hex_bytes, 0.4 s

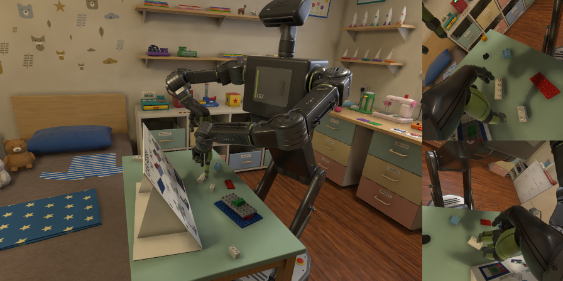R -33 338 1025, 0 100 0, 97 0 -25, 34, tips 15 13 125, 15 81 126, 6 44 75, -10 40 66, -21 39 60. L -4 480 941, 1 100 0, 12 0 -99, 80, tips 15 1 124, 23 -94 125, 6 -94 125, -10 -40 66, -22 -39 60. Base. Camera 553, 1 35 94, 100 -4 0

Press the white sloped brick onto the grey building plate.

8037FD800800800800A4A8008008008008008008008008008008008008008008007B662D86B80680DCF62BE800800800800800800800800800800800800800800800800800800
